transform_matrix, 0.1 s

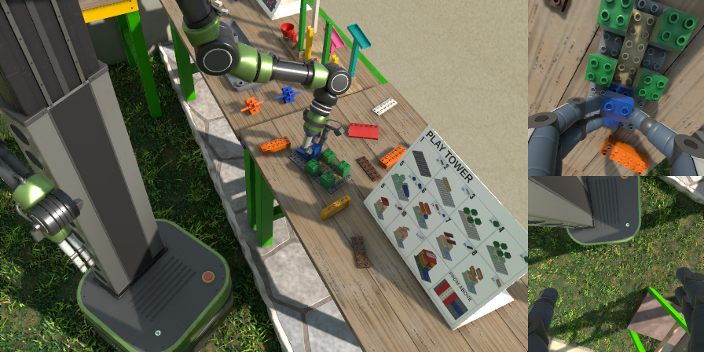R 72 -221 884, 0 0 -100, 100 0 0, 126, tips 0 -75 146, 12 74 147, -12 74 147. L 352 466 834, -3 7 -100, -2 -100 -6, 25, tips 0 21 145, 12 -22 146, -12 -20 146. Base. Camera 823 -417 1942, -37 50 -79, 80 60 0
right matrix: -0.001 1.000 -0.002 0.072 1.000 0.001 0.001 -0.221 0.001 -0.002 -1.000 0.884; gripper: 0.126; thumb: 0.000 -0.075 0.146; index: 0.012 0.074 0.147; middle: -0.012 0.074 0.147
left matrix: 0.999 -0.020 -0.035 0.352 -0.017 -0.998 0.065 0.466 -0.036 -0.065 -0.997 0.834; gripper: 0.025; thumb: 0.000 0.021 0.145; index: 0.012 -0.022 0.146; middle: -0.012 -0.020 0.146
base: 0.000 0.000 0.000

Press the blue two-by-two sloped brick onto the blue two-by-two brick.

right matrix: -0.001 1.000 -0.002 0.072 1.000 0.001 0.000 -0.221 0.000 -0.002 -1.000 0.884
left matrix: 0.999 -0.021 -0.034 0.352 -0.019 -0.998 0.066 0.466 -0.036 -0.065 -0.997 0.834; gripper: 0.010; thumb: 0.000 0.015 0.143; index: 0.012 -0.016 0.144; middle: -0.012 -0.015 0.144
